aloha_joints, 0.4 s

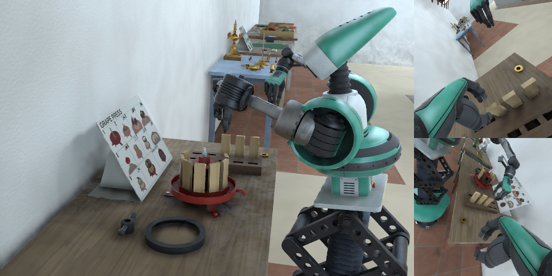R joints 107 84 -85 61 122 -105 -91, 408 -564 211, 0 -1 -100, 25 97 -1, 28, tips 15 26 125, 23 69 125, 6 68 125, -10 40 66, -21 39 60. L joints 115 -5 -107 65 118 -43 -10, 510 -224 158, 0 0 -100, -29 96 -1, 30, tips 15 -25 125, 23 -69 125, 6 -70 125, -10 -40 67, -22 -39 60. Torso joints 215. Base. Camera -129 1407 697, 38 -87 -32, -91 -42 4
[2.001, -0.087, -1.876, 1.143, 2.058, -0.751, -0.170, 0.31, 0.015, -0.025, 0.125, 0.023, -0.069, 0.125, 0.006, -0.070, 0.125, -0.010, -0.040, 0.067, -0.022, -0.039, 0.060, 1.874, 1.469, -1.482, 1.057, 2.125, -1.830, -1.580, 0.29, 0.015, 0.026, 0.125, 0.023, 0.069, 0.125, 0.006, 0.068, 0.125, -0.010, 0.040, 0.066, -0.021, 0.039, 0.060, 0.215, 0.000, 0.000, 0.000]

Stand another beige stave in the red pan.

[1.887, -0.085, -1.813, 1.129, 1.911, -0.774, -0.139, 0.31, 0.015, -0.026, 0.125, 0.023, -0.069, 0.125, 0.005, -0.069, 0.125, -0.010, -0.041, 0.066, -0.021, -0.039, 0.060, 1.876, 1.470, -1.481, 1.060, 2.124, -1.831, -1.577, 0.29, 0.015, 0.026, 0.125, 0.023, 0.069, 0.125, 0.006, 0.068, 0.125, -0.010, 0.041, 0.066, -0.021, 0.039, 0.059, 0.214, 0.000, 0.000, 0.000]
